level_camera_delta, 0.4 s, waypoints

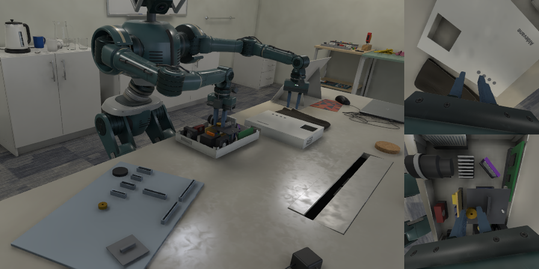R 109 496 1285, 0 100 -1, 88 0 -47, 23. L 468 460 1493, 0 100 0, -95 0 30, 30. Base. Camera 578, 3 40 92, 100 -7 0

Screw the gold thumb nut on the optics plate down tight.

R501500500501605499492 L500500500 B500500500
